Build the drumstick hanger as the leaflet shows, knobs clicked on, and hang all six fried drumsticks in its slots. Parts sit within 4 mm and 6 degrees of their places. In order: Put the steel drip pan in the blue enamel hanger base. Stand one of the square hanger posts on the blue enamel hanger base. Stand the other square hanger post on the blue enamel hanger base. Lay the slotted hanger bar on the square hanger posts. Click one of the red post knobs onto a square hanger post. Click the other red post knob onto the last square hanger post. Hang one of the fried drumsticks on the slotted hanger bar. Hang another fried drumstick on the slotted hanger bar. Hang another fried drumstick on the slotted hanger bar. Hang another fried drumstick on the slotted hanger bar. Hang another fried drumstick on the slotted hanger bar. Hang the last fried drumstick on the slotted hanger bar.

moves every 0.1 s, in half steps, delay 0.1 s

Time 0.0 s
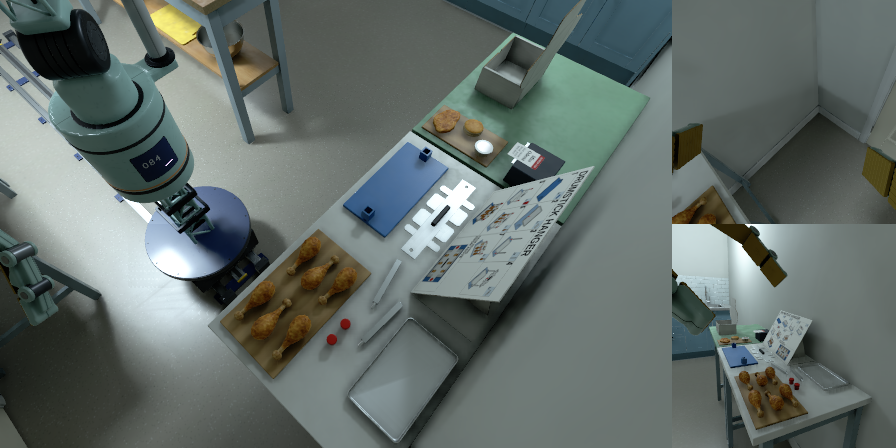C562 R381630282519573435404526502176e347484419

hold
B505500500
B517500500
B529500500
B534500500
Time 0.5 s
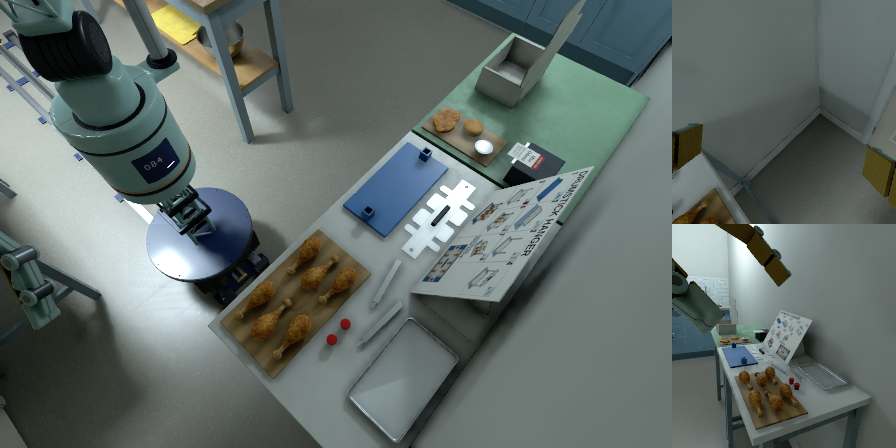C562 R384629280519573434404527501176e349484417

B528500500
B514500500
hold
hold
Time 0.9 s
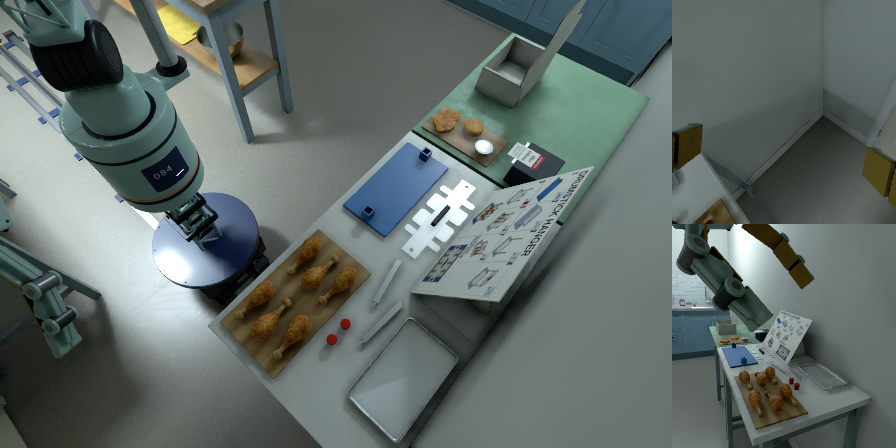C562 R392630273518574435403526502176e358484410

hold
hold
hold
hold
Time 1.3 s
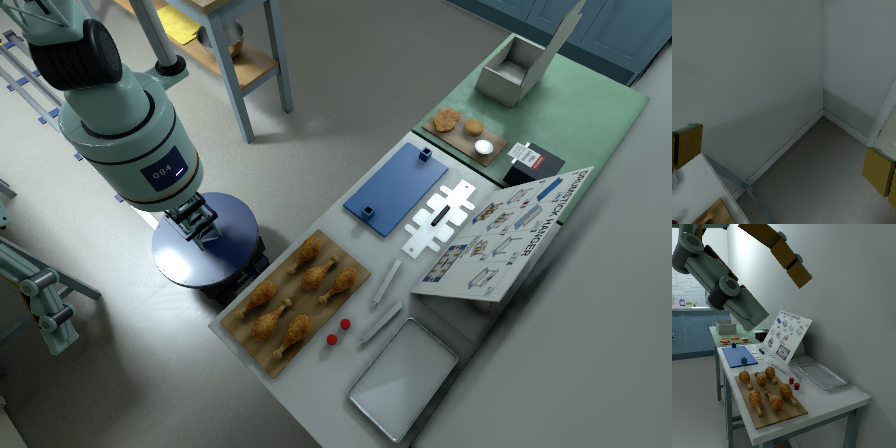C562 R391630273519573435404526502176e357484410

hold
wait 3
R503502497502502499500
R507508494503504497500
R514514490505506496500
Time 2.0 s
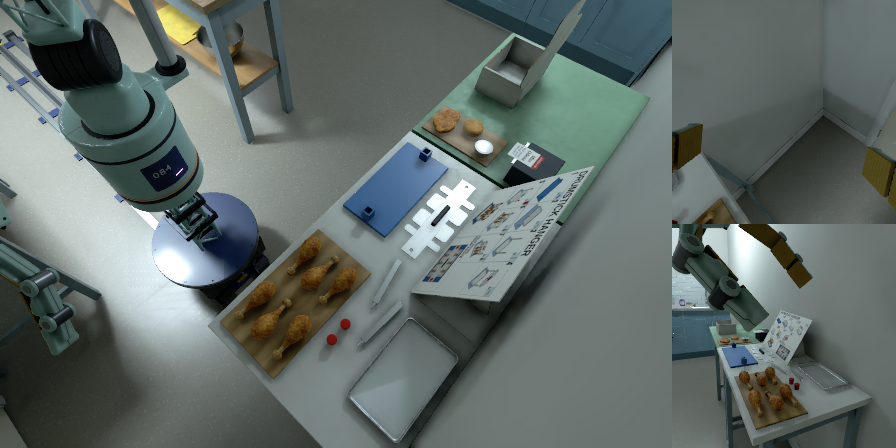C562 R392630273518574435404527503176e358484409

R519518486507510496500
R525522485509512495500
R530530483510514493500
R537534483512516492500
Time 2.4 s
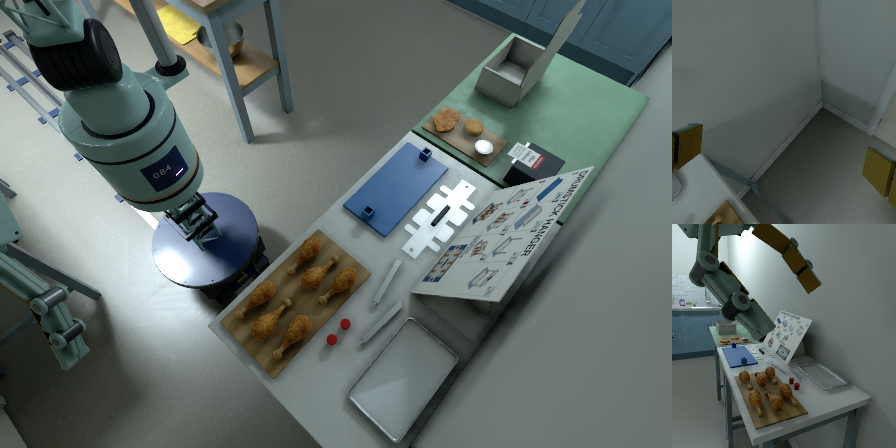C562 R395634271517577438405529510176e360486404

R547540484514518492500
R552544487516520491500
R557550490518520491500
R564552492518520491500
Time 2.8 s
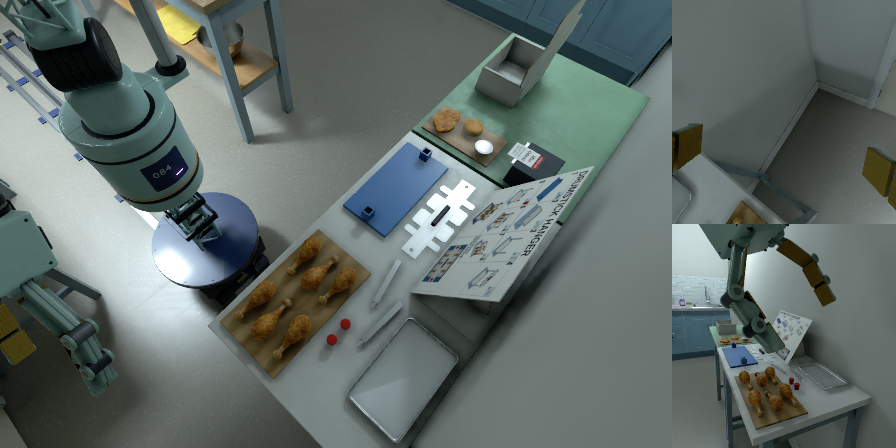C562 R405642267513582445409532527176e367489393

R570556498520522490500
R574556506520522490500
R576556509520522490500
R577556515521520492500
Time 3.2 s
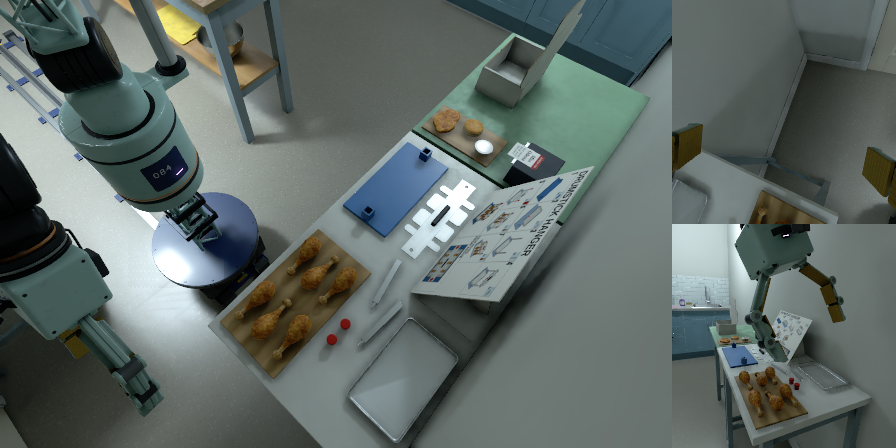C562 R419653267509589455418532547176e377495381

R576554520519518493500
R576552524519518493500
R570550526519518493500
R565544525517516493500
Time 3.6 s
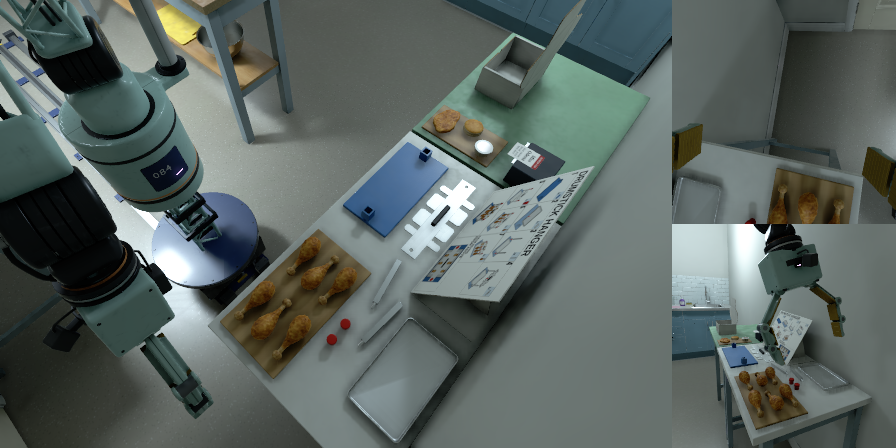C562 R435665271507594467428527564176e389501371

R560538527515514496500
R551532525513510496500
R541526519511508495500
R530520516509506495500
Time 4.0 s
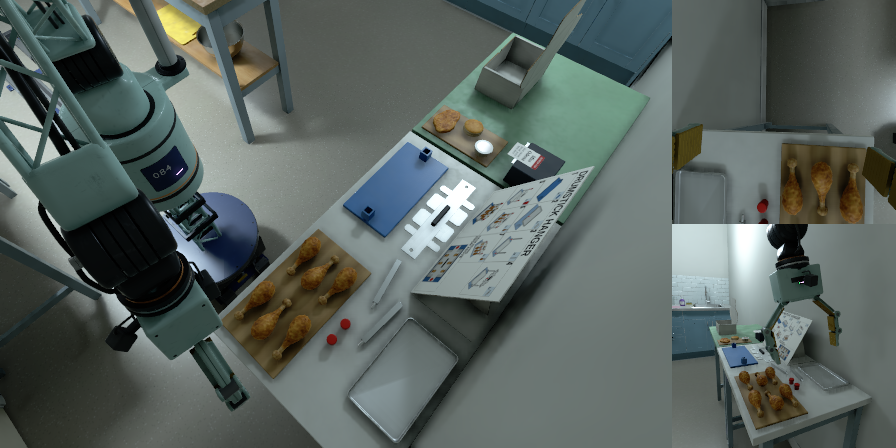C562 R448673277505597477437521575176e399507366

R520512511505504496500
R512506505
hold
hold
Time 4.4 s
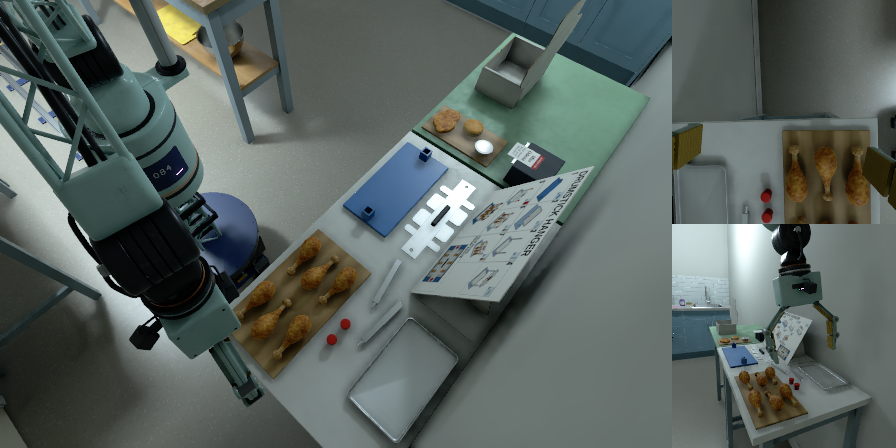C562 R453677279505598481440518578176e402509364

R500500500502500499500
hold
R504502501500500500460
R519506501500502500460
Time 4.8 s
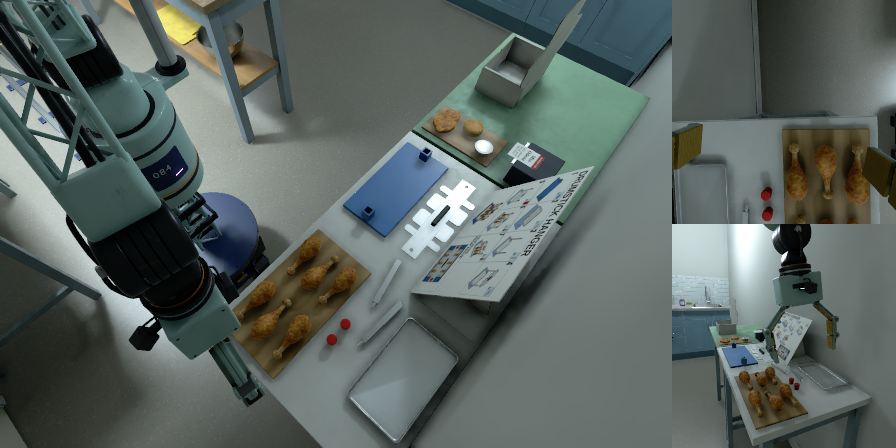C562 R453676279506598482440518578176e402509364

R532510501502506501460
R535514500507516504460
R534514501510526505460
R534516501510532505460
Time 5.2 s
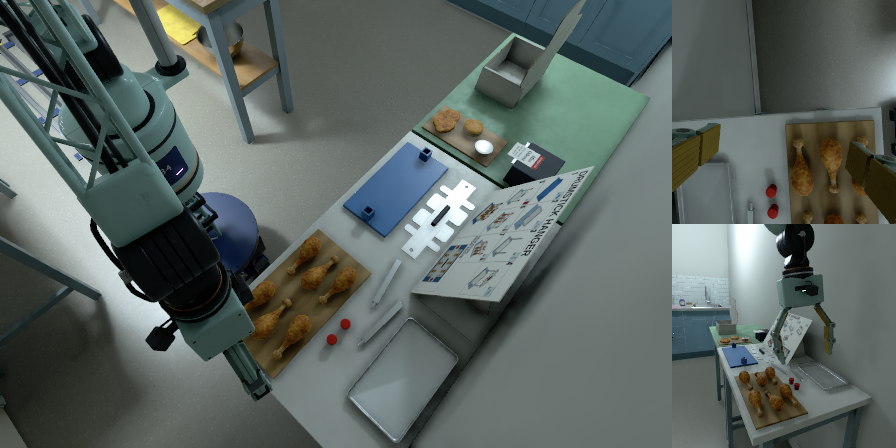C562 R458678280503599484444515582139e407512362

R529516500512534507460
R527516500512534507460
R529516500512534507460
R528514502512534507460
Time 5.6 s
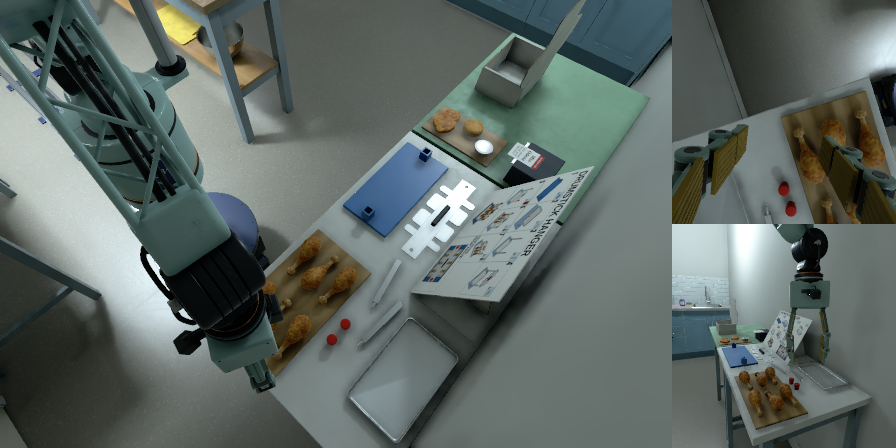C562 R465681280495600493466505594081e415519357

R527516499512534507460
R527516499512536505468
R529518500514536504500
R527516500514534506500
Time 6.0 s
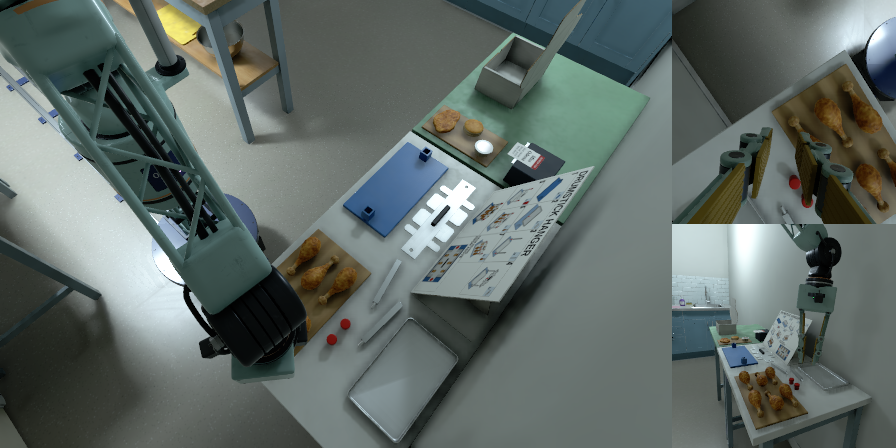C562 R471684280489599504492495600024e422528350

R527518500512534507500
R528518502512534507500
R527516500514534504500
R529516498514536504500
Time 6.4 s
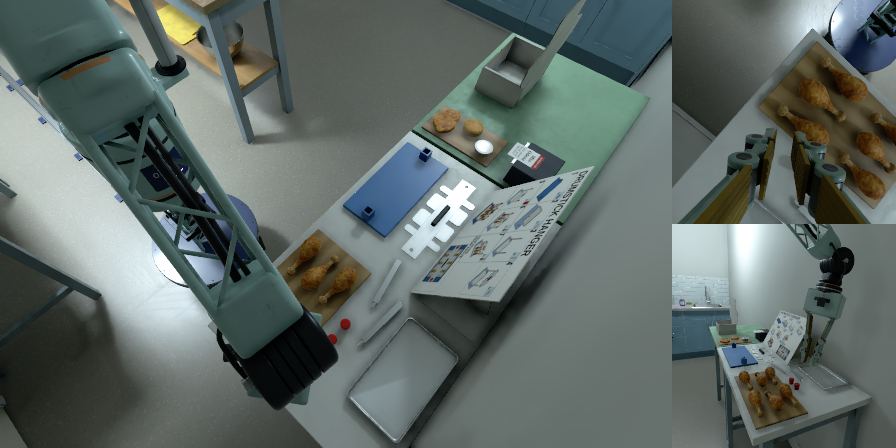C562 R477688281486598516519486597020e428538343

R527516500514536506500
R528518502514536506500
R527518500514536504500
R525518499514536504500
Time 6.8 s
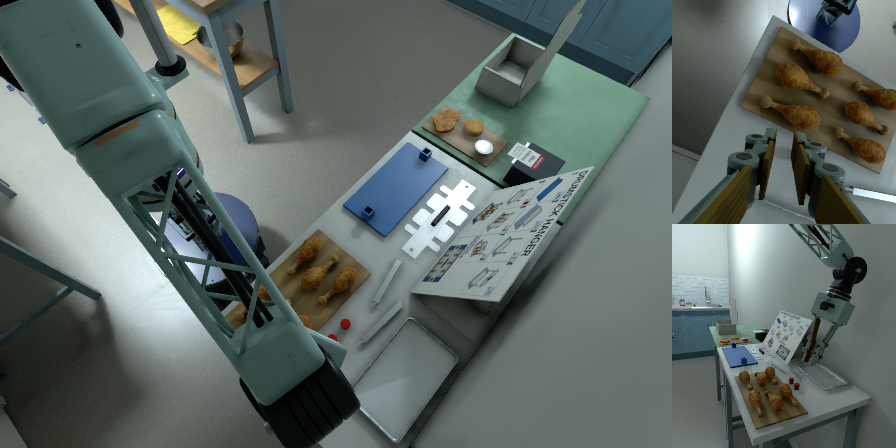C562 R483691281487595529545479587020e432549336

R527518499514536504500
R527518500514534504500
R527516500514534504500
R527516500514536504500
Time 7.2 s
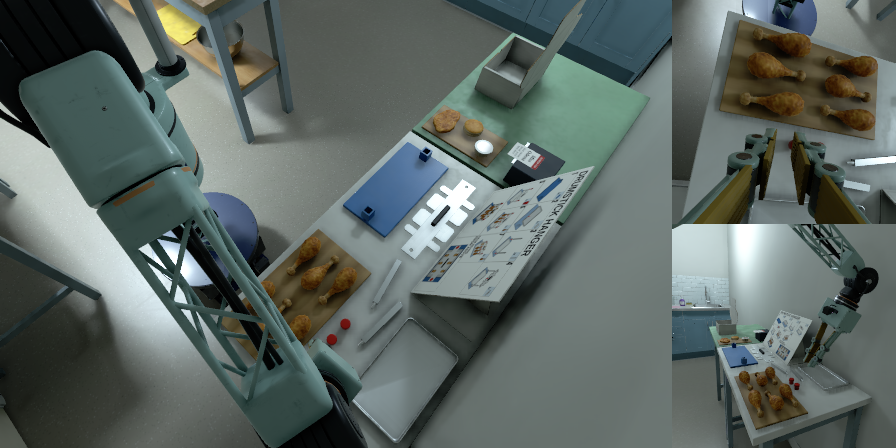C562 R489695281491591541567475570020e435559329

R527520500514536504500
R527518500514536504500
R527516500514536504500
R527516499514538504500
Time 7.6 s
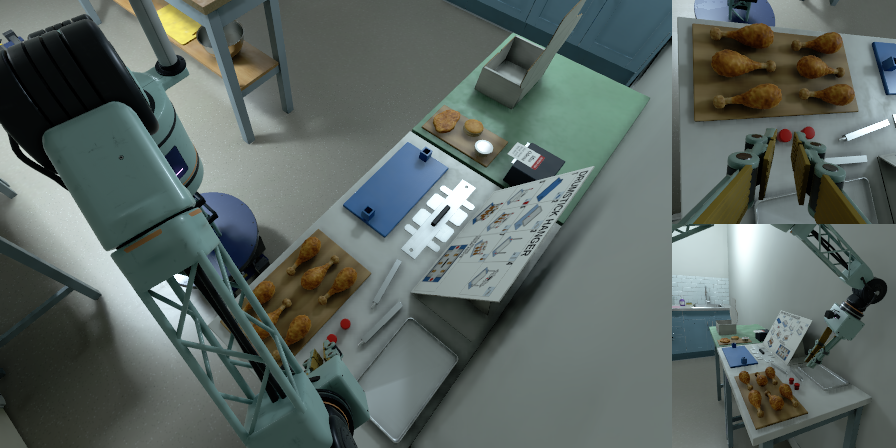C562 R495698281498586550584474548020e436568323

R527518500514538504500
R527518500514536504500
R527518500514536504500
R527518500514536504500
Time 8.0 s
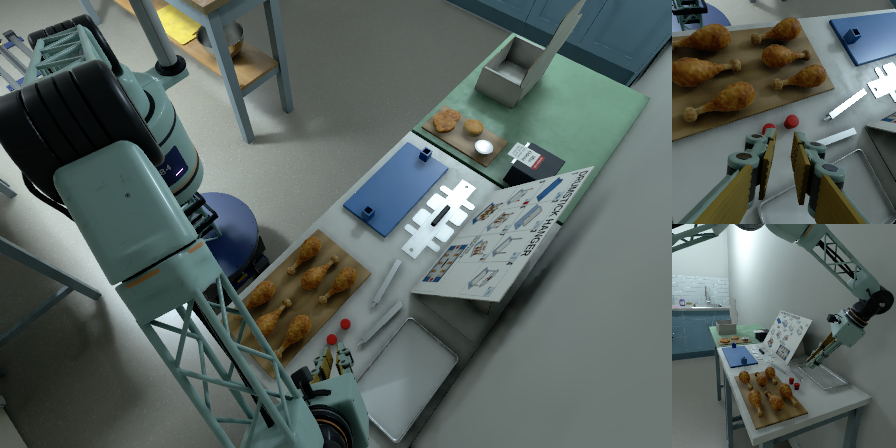C562 R501701281508582557595476521020e435576318

R527518500514536504500
R527520500512538505500
R525518499512538505500
R525516499511536503500
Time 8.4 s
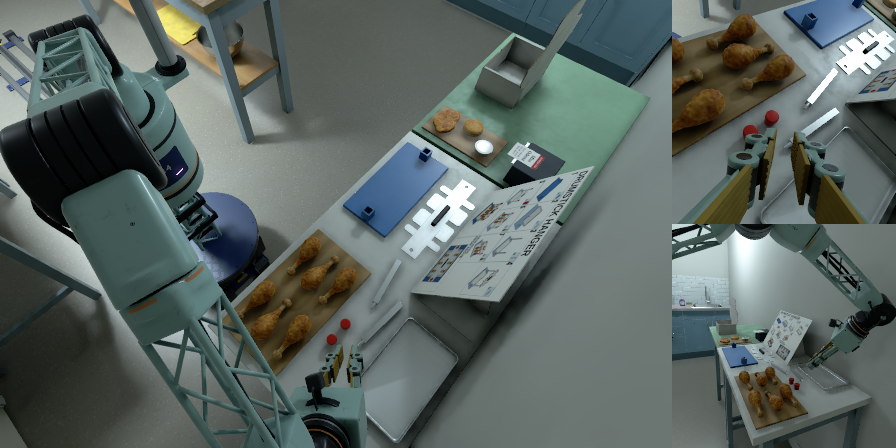C562 R507706282519577561598481493020e434581315

R525520501511536503500
R525520501512538505500
R525518501512538505500
R525520499512536505500
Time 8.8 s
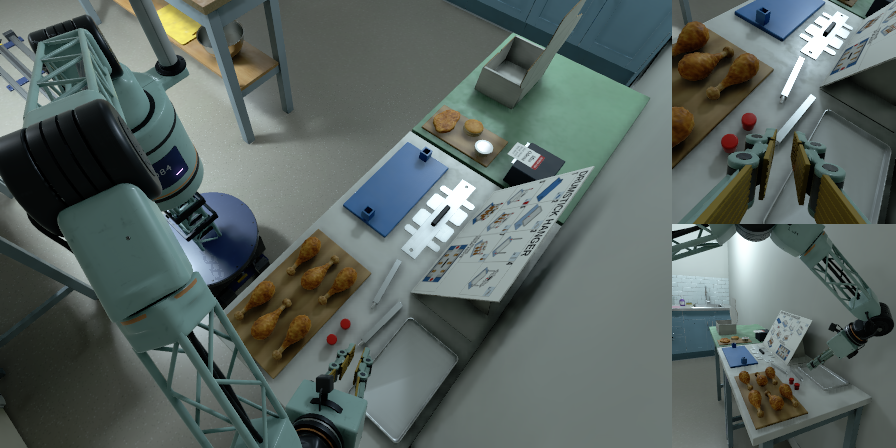C562 R512709282532572561593487466020e432582313

R523520502512536505500
R523520502512534505500
R521520502509530504500
R524526504507524502500
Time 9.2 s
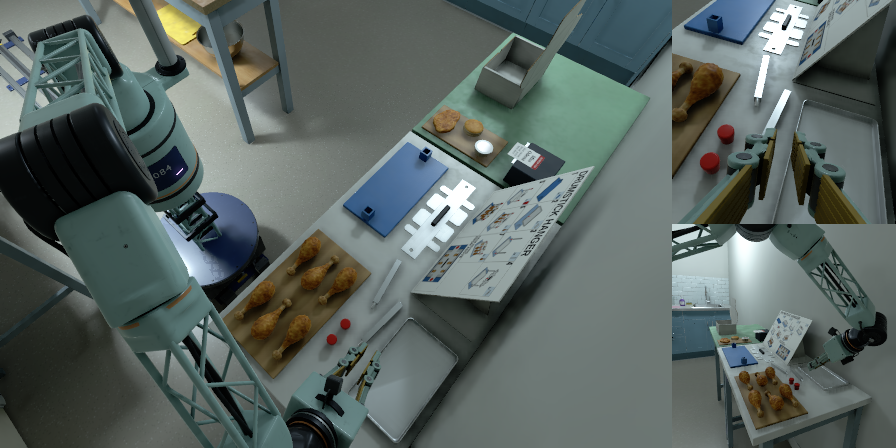C562 R518713283544569558582496443020e431583312

R522528504503516503500
R518528505501508502500
R512520505
hold
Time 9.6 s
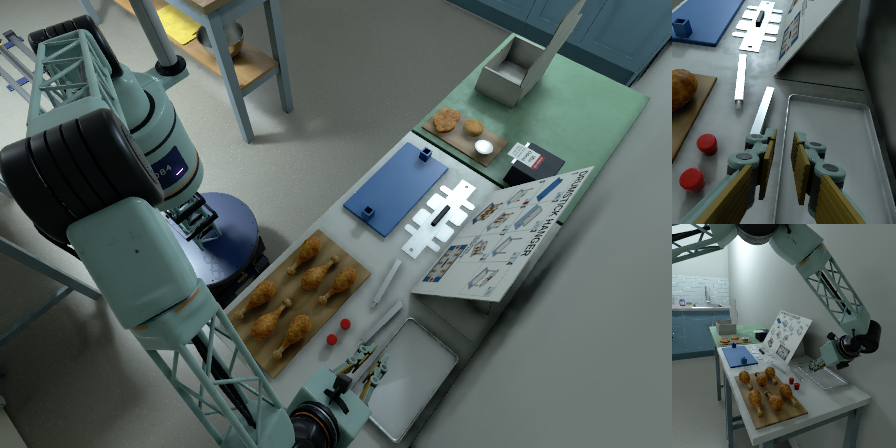C562 R522719284549567555575501433020e433585312

hold
hold
hold
R506512505
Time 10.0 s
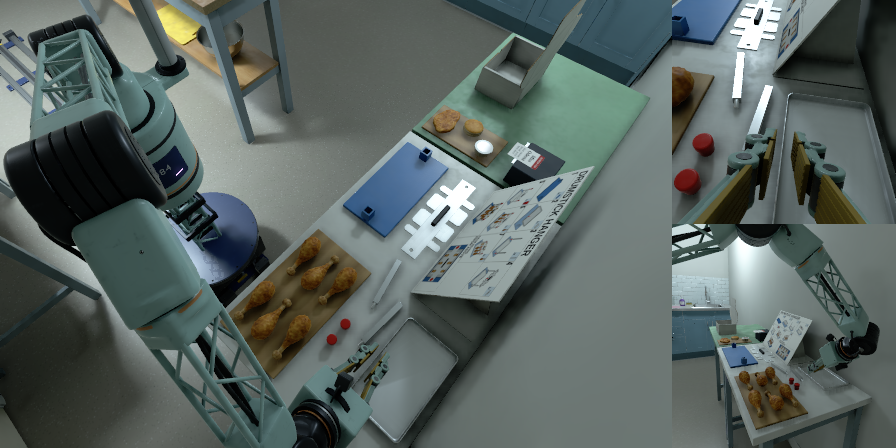C562 R523720284549567555574500433020e433585312

R509524508
R512536511
R512538513
R510532512
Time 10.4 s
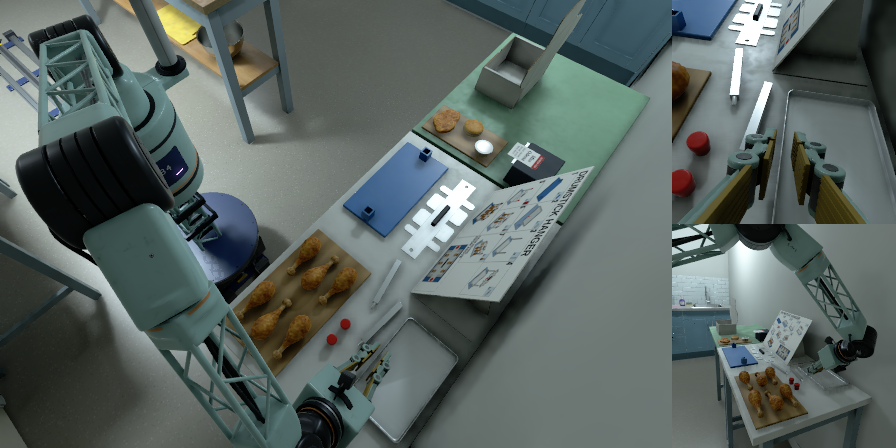C562 R524725285549568555574500433020e435588312

R507522509
R502508501
R502504499
hold
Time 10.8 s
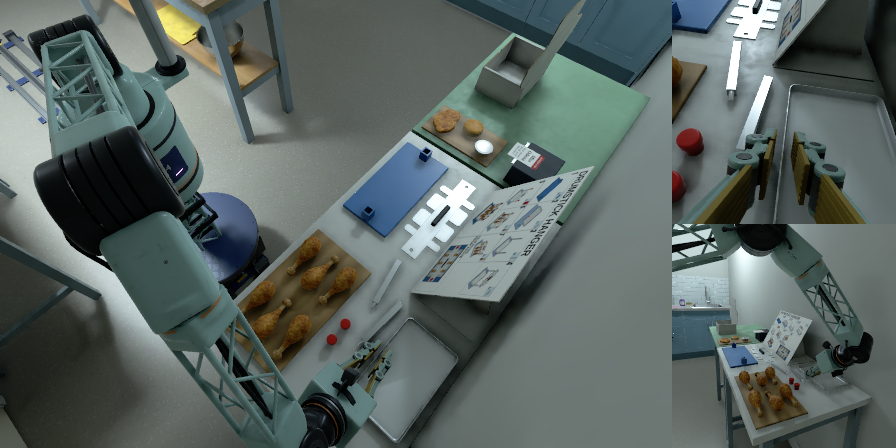C562 R526729287549567555574500433020e437591312

R500504500500502500480
hold
hold
hold
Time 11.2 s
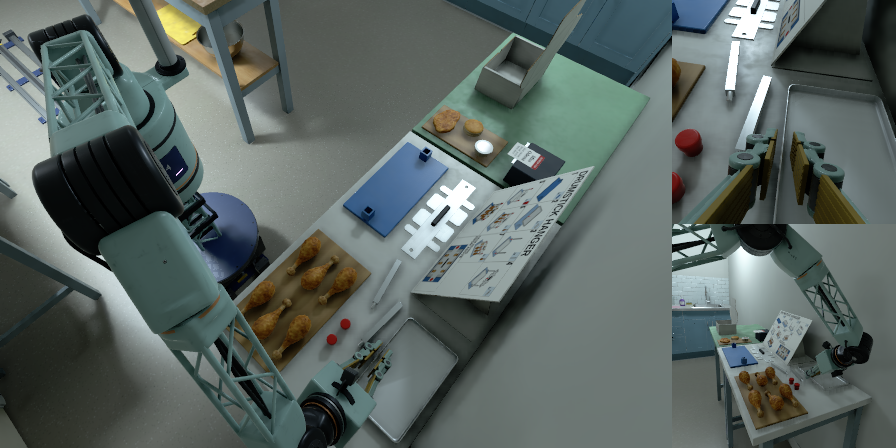C562 R526729287550567555574500432014e436591312

hold
hold
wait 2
R499486502
R497466505
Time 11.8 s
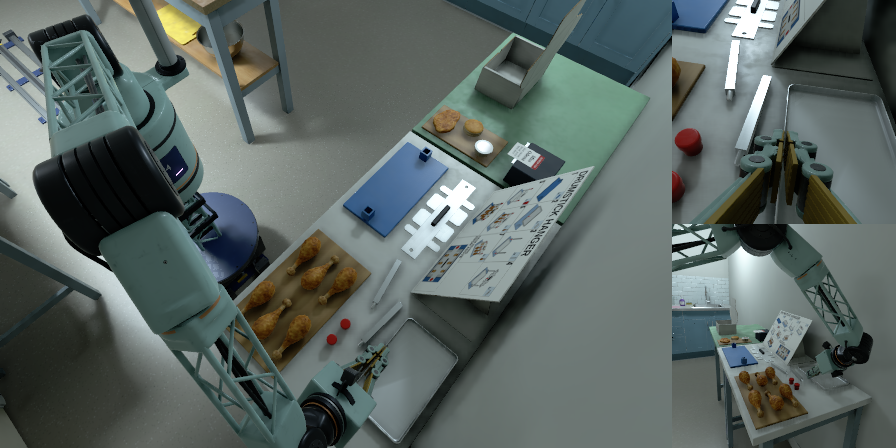C562 R526730287550567555574500433002e436591312

R493440510
R486422517
R475414534
R462412550
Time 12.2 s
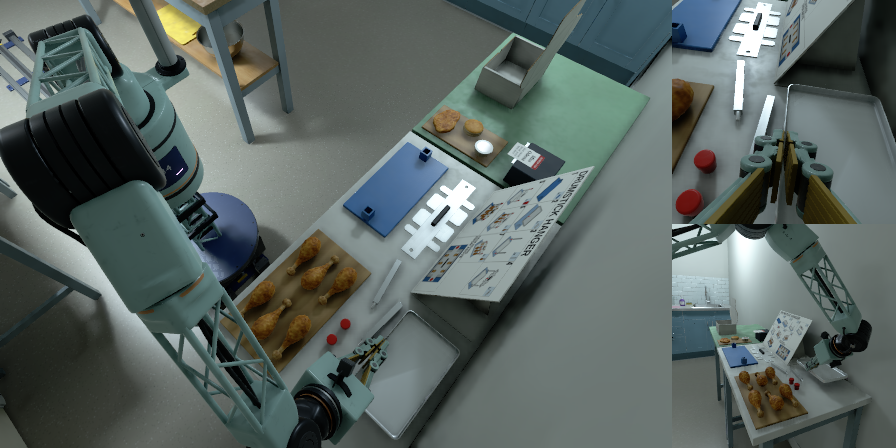C562 R523714291551568553573499432002e433575317

R454420563
R450430571
R451444583502494501500
R460454593
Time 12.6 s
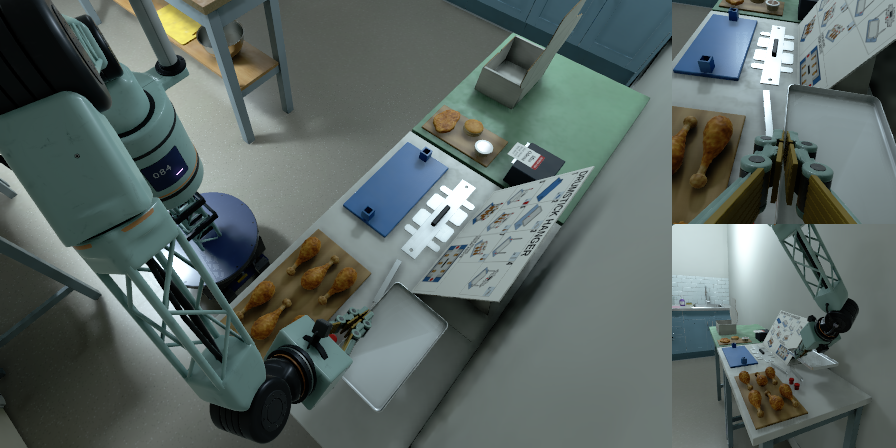C562 R513701304552568552572498431002e427558324

R478468604
R494480608
R509494610
R518502611
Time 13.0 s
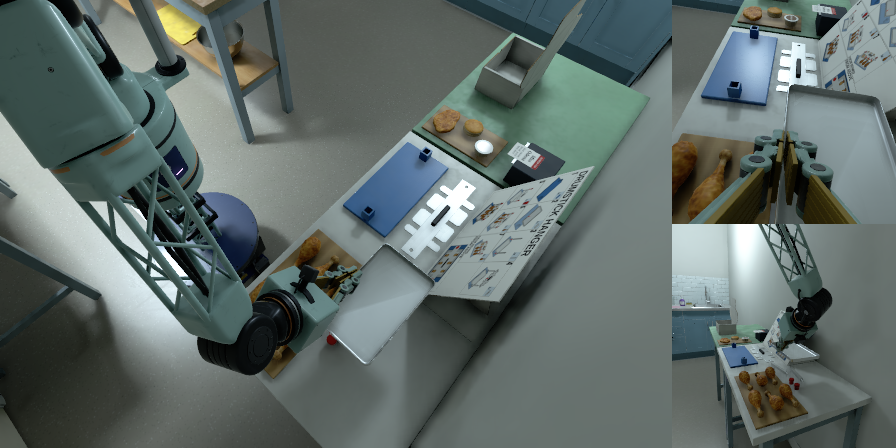C562 R509695326551568553573499432002e425543336

R527508609
R531512608
R536516604
R540520603502498499500
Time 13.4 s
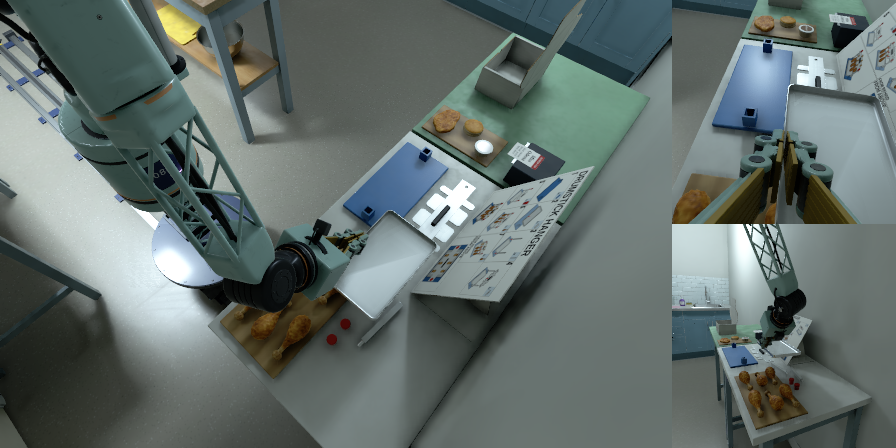C562 R514697349550568554574500432002e432538346

R540520603
R540522601
R538520603
R536520604
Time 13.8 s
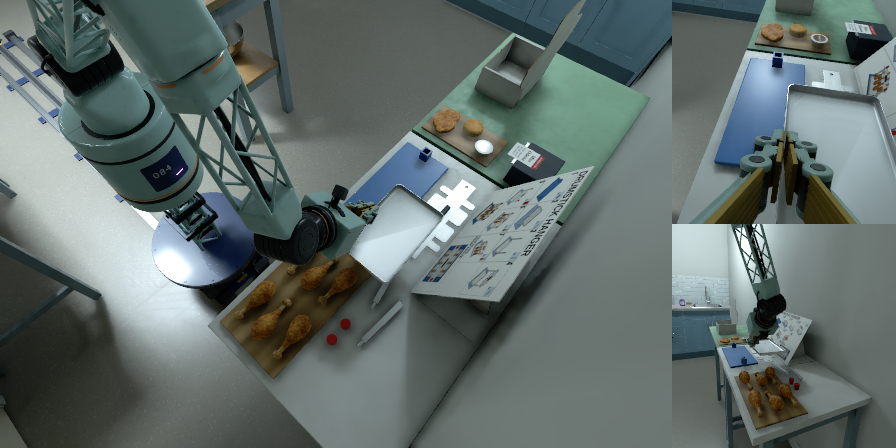C562 R522702371549568555574500433002e442537357

R532518603
R530518604
R529516606
R522516606
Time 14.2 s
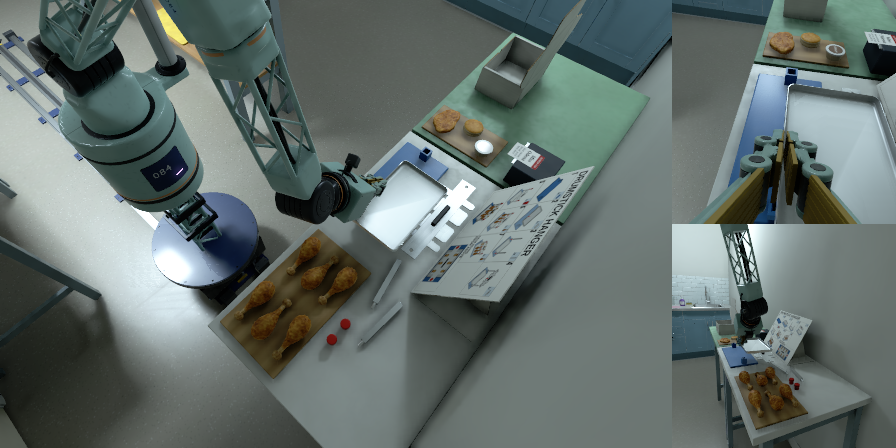C562 R529706394549568555574500433002e452538369

R514514600
R508516591501498498500
R505520574
R503526553
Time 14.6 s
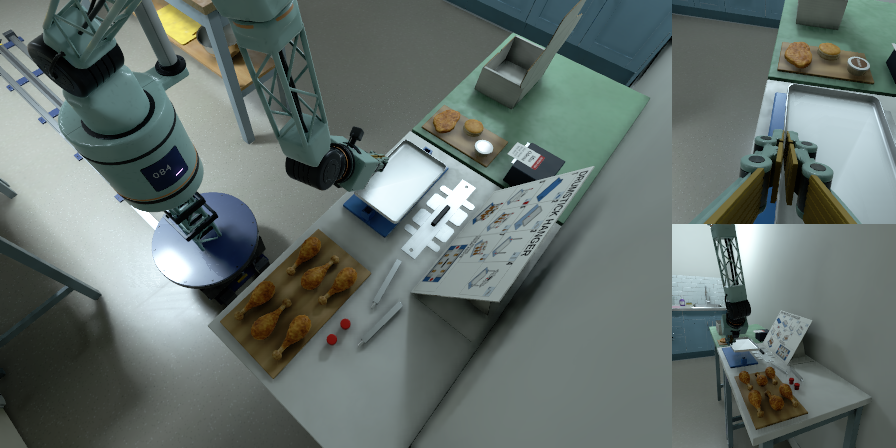C562 R531709415550567555574500433002e460538382

R501528531
R500524515
R501514504
hold
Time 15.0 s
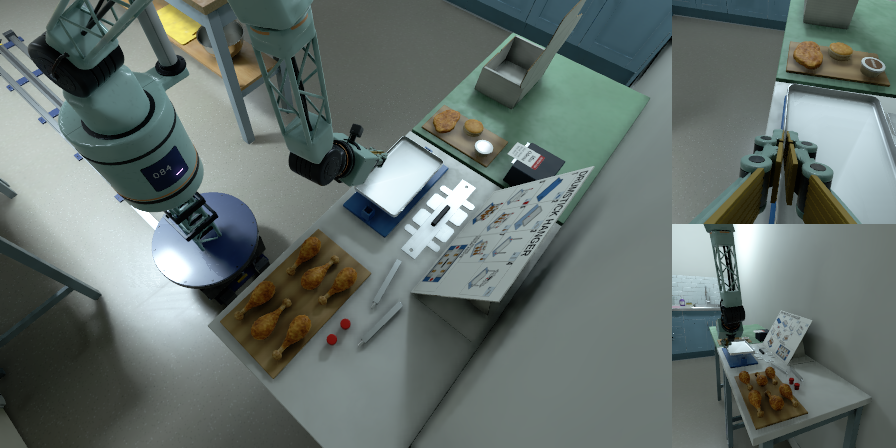C562 R532715421549567556575500433002e466543385

hold
hold
R500504500498500499500
R500508500497502497500
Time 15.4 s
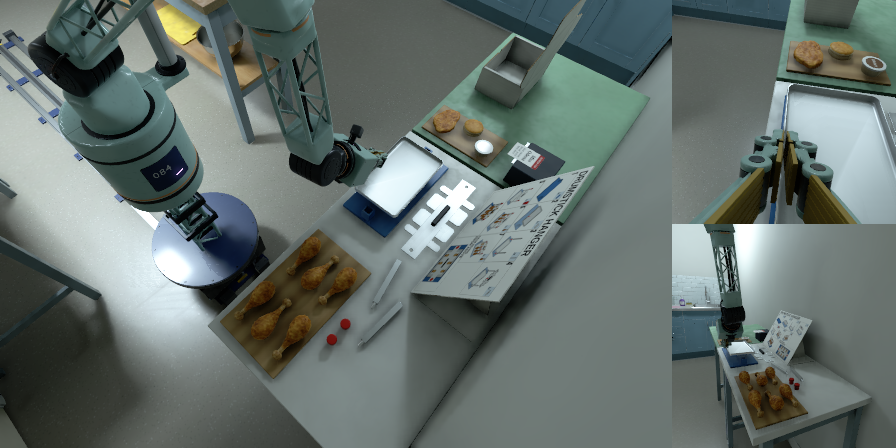C562 R532715421549567555575500433002e466543385

R502512499497502497500
R502510499497504497500
R502512499
R500514500498502499500
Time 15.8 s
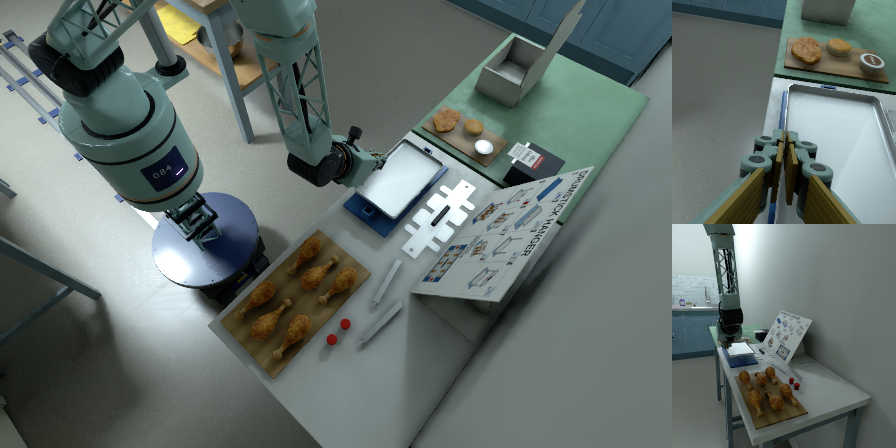C562 R532718421552567553573498432002e468545385

R500518500498500499500
R501522502
R500526500
R500526500
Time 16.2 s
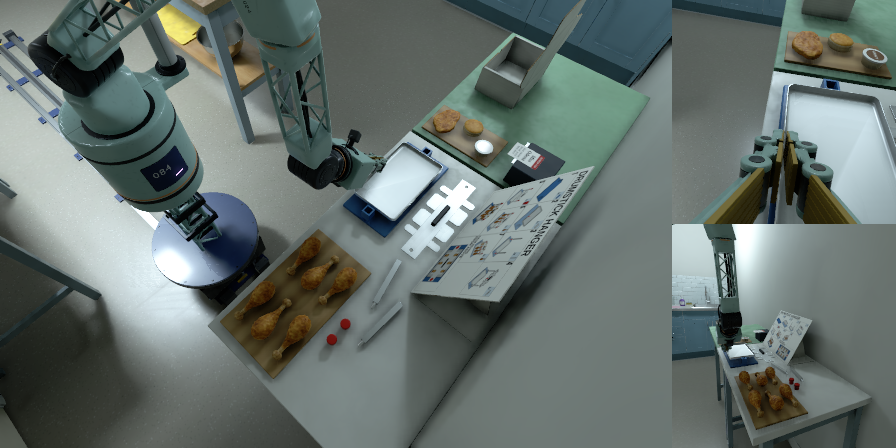C562 R532722421552567553573497432002e470548385

R500522500
R500518500
R500512500
hold
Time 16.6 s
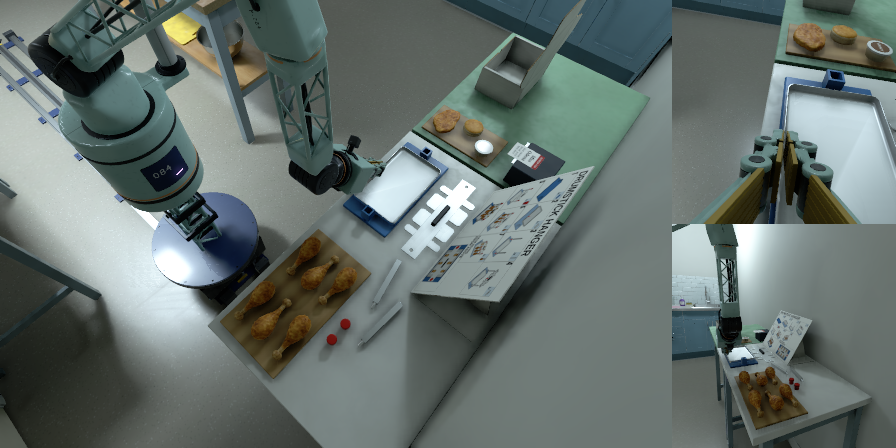C562 R532727421552567553573497432002e473553383

hold
R500500500
hold
hold
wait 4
